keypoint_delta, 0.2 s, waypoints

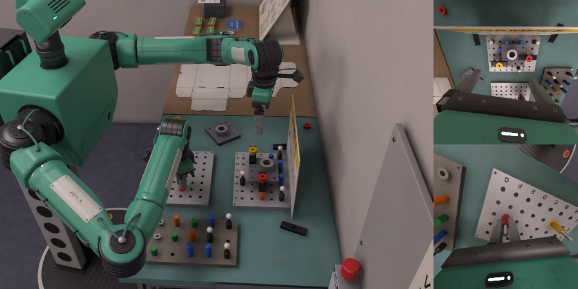R -138 979 936, 0 100 0, -47 0 88, 13. L 111 788 1011, 0 100 0, -24 0 -97, 110. Camera 1886, -2 66 75, 100 3 0

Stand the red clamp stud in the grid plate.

R499502499483499508515500490 L500500500
